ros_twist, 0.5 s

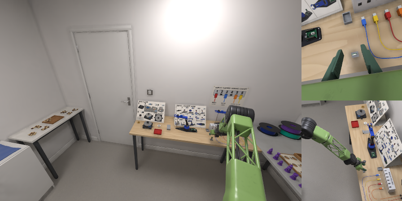R 1129 -323 73, 61 0 -79, 0 -100 0, 50. Base. Camera 31 211 970, 89 16 -42, 18 -98 0

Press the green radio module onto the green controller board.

twist: {linear: {x: 0.000, y: -0.002, z: -0.046}, angular: {x: 0.00, y: 0.00, z: 0.00}}
gripper: {position: 0.025}
cmd_vel: {linear: {x: 0.000, y: 0.000}, angular: {z: 0.000}}
